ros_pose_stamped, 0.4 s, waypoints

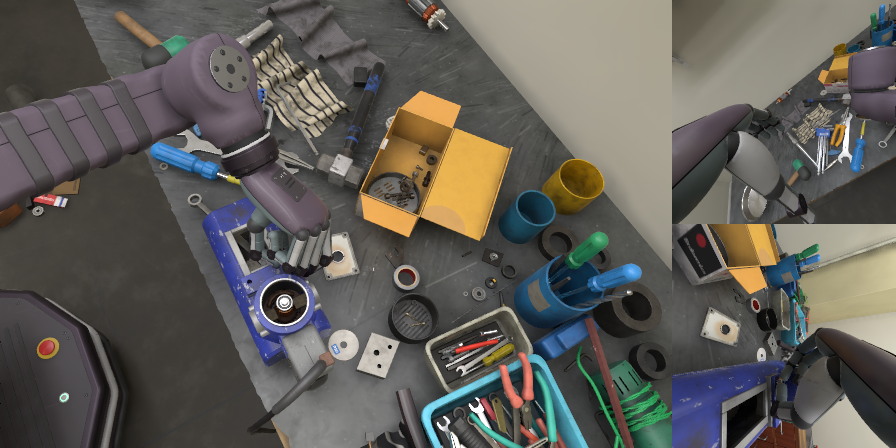R 695 -206 103, -40 -42 -81, 68 -73 4, 0, tips 16 31 121, 17 50 122, 7 35 77, -9 33 67, -22 32 61. L 611 174 333, 0 0 -100, -100 0 0, 114, tips 15 24 137, 21 -109 141, 4 -109 140, -13 -110 136, -28 -111 118. Camera 622 -392 690, 26 33 -91, 87 -49 7
right_pose: {position: {x: 0.6949, y: -0.2062, z: 0.1034}, orientation: {x: 0.889, y: 0.342, z: -0.275, w: 0.131}}
right_gripper: {position: 0.0000}
right_thumb: {thumb_x: 0.0161, thumb_y: 0.0306, thumb_z: 0.1207}
right_index: {index_x: 0.0173, index_y: 0.0501, index_z: 0.1224}
right_middle: {middle_x: 0.0071, middle_y: 0.0349, middle_z: 0.0766}
right_ring: {ring_x: -0.0089, ring_y: 0.0325, ring_z: 0.0675}
right_little: {little_x: -0.0220, little_y: 0.0319, little_z: 0.0605}
left_pose: {position: {x: 0.6108, y: 0.1744, z: 0.3329}, orientation: {x: 0.707, y: -0.707, z: -0.001, w: 0.001}}
left_gripper: {position: 0.1142}
left_thumb: {thumb_x: 0.0150, thumb_y: 0.0244, thumb_z: 0.1374}
left_index: {index_x: 0.0211, index_y: -0.1092, index_z: 0.1406}
left_middle: {middle_x: 0.0040, middle_y: -0.1093, middle_z: 0.1405}
left_ring: {ring_x: -0.0125, ring_y: -0.1100, ring_z: 0.1359}
left_little: {little_x: -0.0281, little_y: -0.1111, little_z: 0.1181}

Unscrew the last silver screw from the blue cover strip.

right_pose: {position: {x: 0.6969, y: -0.2073, z: 0.1017}, orientation: {x: 0.819, y: 0.485, z: -0.254, w: 0.175}}
right_gripper: {position: 0.0001}
right_thumb: {thumb_x: 0.0171, thumb_y: 0.0380, thumb_z: 0.1183}
right_index: {index_x: 0.0192, index_y: 0.0401, index_z: 0.1174}
right_middle: {middle_x: 0.0071, middle_y: 0.0349, middle_z: 0.0702}
right_ring: {ring_x: -0.0089, ring_y: 0.0338, ring_z: 0.0625}
right_little: {little_x: -0.0220, little_y: 0.0326, little_z: 0.0566}
left_pose: {position: {x: 0.6109, y: 0.1744, z: 0.3329}, orientation: {x: 0.707, y: -0.707, z: 0.000, w: 0.000}}
